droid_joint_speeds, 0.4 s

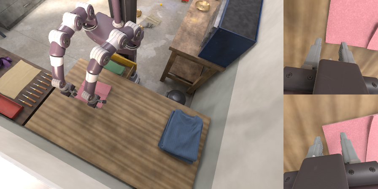R joints -11 77 -3 64 0 45 97, 566 -93 863, -5 -1 -100, -100 -6 5, 41. L joints -7 71 3 69 0 39 -79, 556 126 863, -3 0 -100, -100 -7 3, 40. Torso joints 796. Base. Camera 705 518 1884, -35 -10 -93, -43 90 7

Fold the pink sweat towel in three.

[0.01, 0.31, -0.01, -0.29, 0.03, 0.01, -0.03, 0.57, 0.01, 0.25, 0.02, -0.18, 0.04, -0.05, 0.06, 0.58, 0.000, 0.000, 0.000, 0.000]
